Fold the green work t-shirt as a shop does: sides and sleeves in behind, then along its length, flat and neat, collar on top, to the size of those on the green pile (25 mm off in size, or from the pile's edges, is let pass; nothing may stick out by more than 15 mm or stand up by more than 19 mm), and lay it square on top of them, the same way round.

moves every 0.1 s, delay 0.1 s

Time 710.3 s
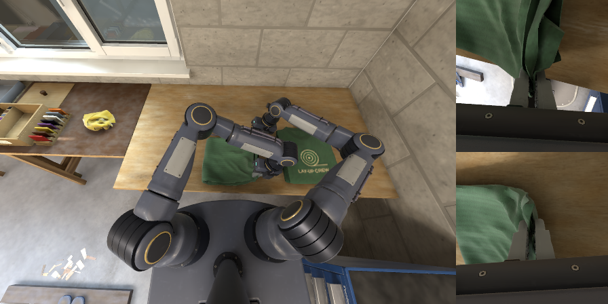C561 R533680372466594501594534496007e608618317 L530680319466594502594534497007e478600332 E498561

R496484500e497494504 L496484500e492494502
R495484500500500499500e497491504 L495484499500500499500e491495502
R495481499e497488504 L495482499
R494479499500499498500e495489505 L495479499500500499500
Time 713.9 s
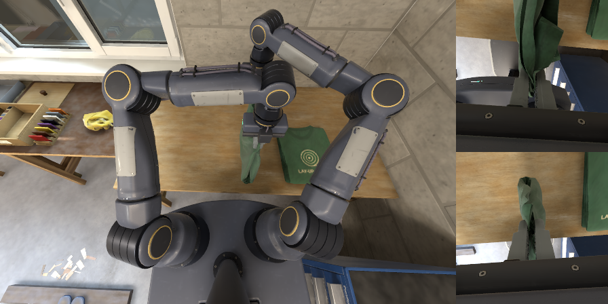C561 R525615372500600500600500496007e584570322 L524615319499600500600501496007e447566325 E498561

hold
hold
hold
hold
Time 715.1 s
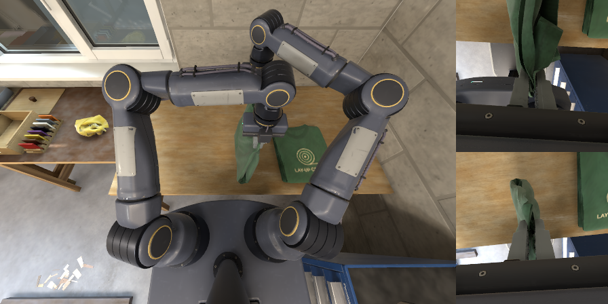C561 R525615373500600500600500496007e584570323 L524615320500600501600500496007e447566326 E498561

B530490436
B530491436
B527491441
B523492451
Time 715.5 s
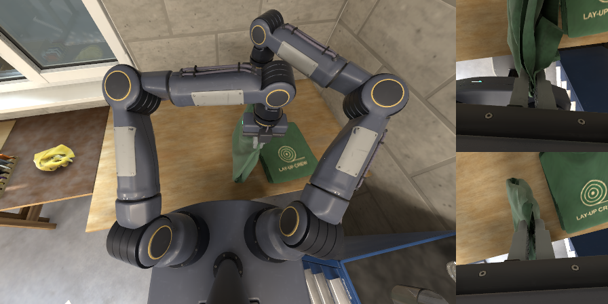C561 R525615372500600500600500496007e584570322 L523615319499600500600501496007e446566324 E498561

B516495464
B508498482
hold
hold
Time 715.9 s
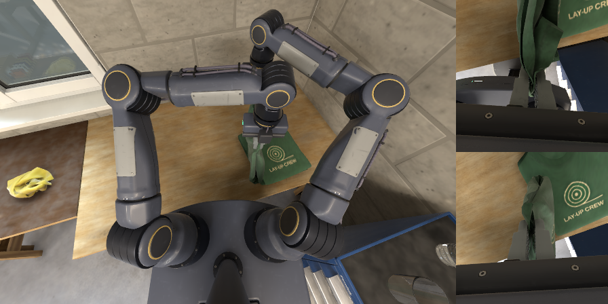C561 R525615372500600500600500496007e584570322 L523615319499600500600501496007e446566324 E498561

hold
hold
hold
hold
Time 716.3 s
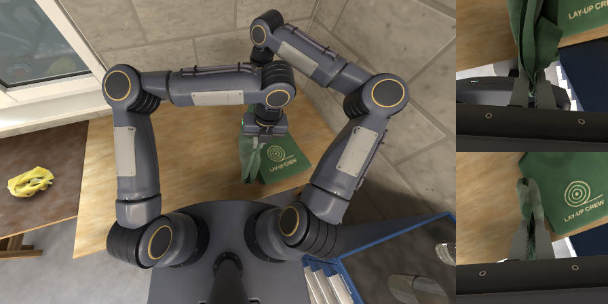C561 R525615372500600500600500497007e584570322 L524615319500600500600500496007e447566325 E498561

hold
hold
hold
hold
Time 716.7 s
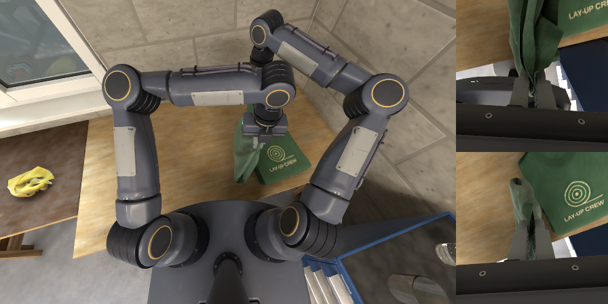C561 R525615372500600500600500497007e584570322 L524615319500600500600500496007e447566325 E498561

hold
hold
hold
hold
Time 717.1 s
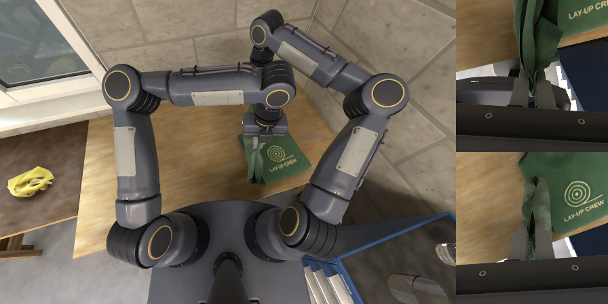C561 R525615372500600500600500497007e584570322 L524615319500600500600500496007e447566325 E498561

hold
hold
hold
hold
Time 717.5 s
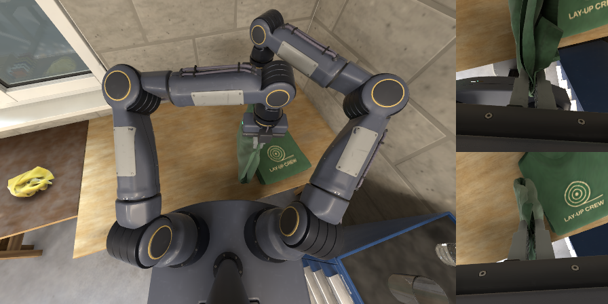C561 R525615372500600500600500497007e584570322 L524615319500600500600500496007e447566325 E498561

hold
hold
hold
hold
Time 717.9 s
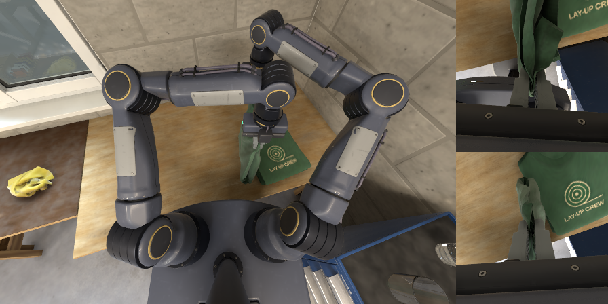C561 R525615372500600500600500497007e584570322 L524615319500600500600500496007e447566325 E498561

hold
hold
hold
hold
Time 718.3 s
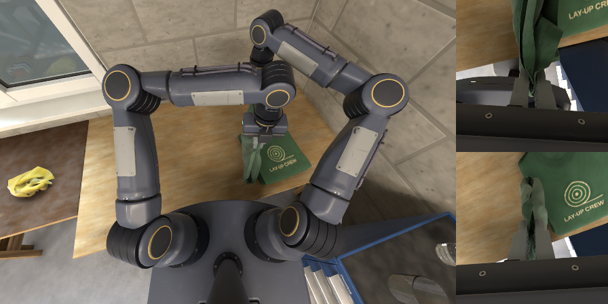C561 R525615372500600500600500497007e584570322 L524615319500600500600500496007e447566325 E498561

hold
hold
hold
hold
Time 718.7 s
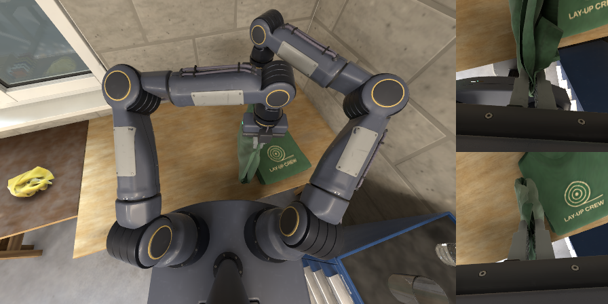C561 R525615372500600500600500497007e584570322 L524615319500600500600500496007e447566325 E498561

hold
hold
hold
hold
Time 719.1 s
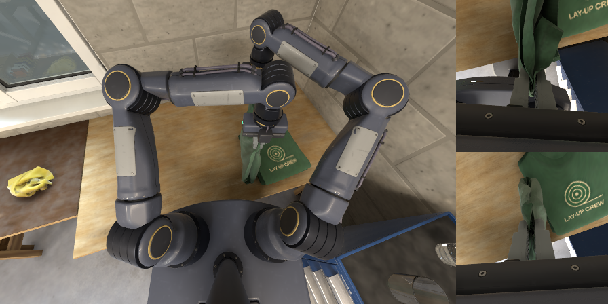C561 R525615372500600500600500497007e584570322 L524615319500600500600500496007e447566325 E498561

hold
hold
hold
hold
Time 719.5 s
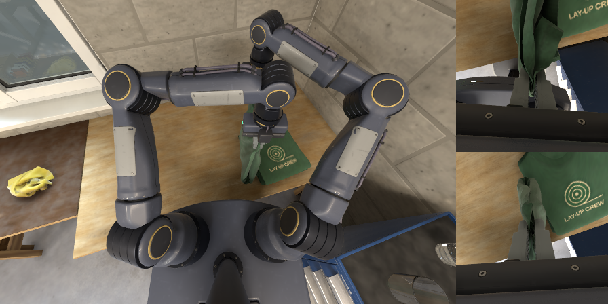C561 R525615372500600500600500497007e584570322 L524615319500600500600500496007e447566325 E498561

hold
hold
hold
hold
hold
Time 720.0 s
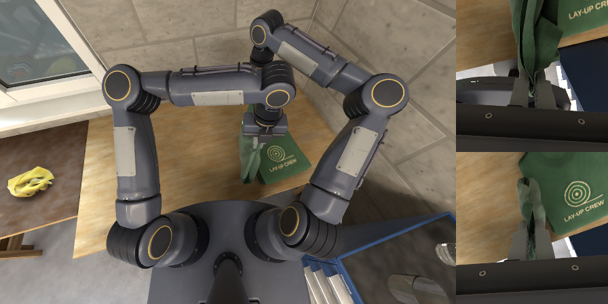C561 R525615372500600500600500497007e584570322 L524615319500600500600500496007e447566325 E498561

hold
hold
hold
hold
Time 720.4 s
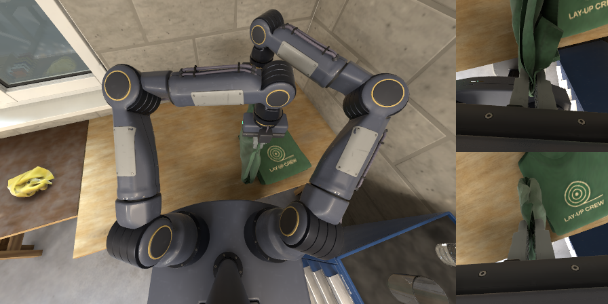C561 R525615372500600500600500497007e584570322 L524615319500600500600500496007e447566325 E498561

hold
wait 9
R502499498500501500500 L500499498500501500500
R505499497500502500500 L501499497500502500500
R508499496500503500500 L503500496500503500500
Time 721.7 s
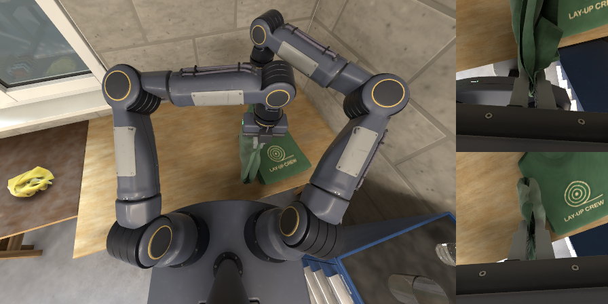C561 R525615372500600500600500496007e584570322 L524615319500600500600500496007e447566325 E498561

R510499496500504500500 L504500496500504500500
R512499495500505500500 L504499496500505500500
R514499494500505500500 L505499495500505500500
R516499493500506500500 L505499494500506500500
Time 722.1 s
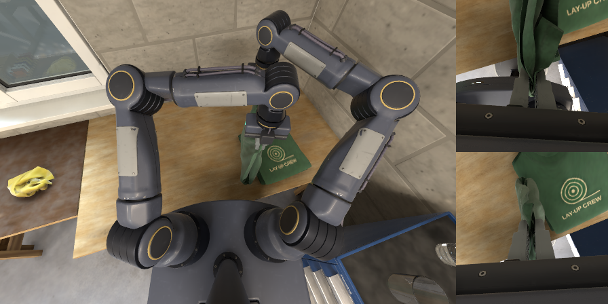C561 R529615371500600500600500491007e588569319 L525615318499600500600501491007e449566325 E498561

R518499493500506500500 L506500494500506500500
R519499492500507500500 L506500494500507499500
R520499491500507500500e514498488 L507499494500508499500
R521499491500508499500e515498486 L507499494500508500500
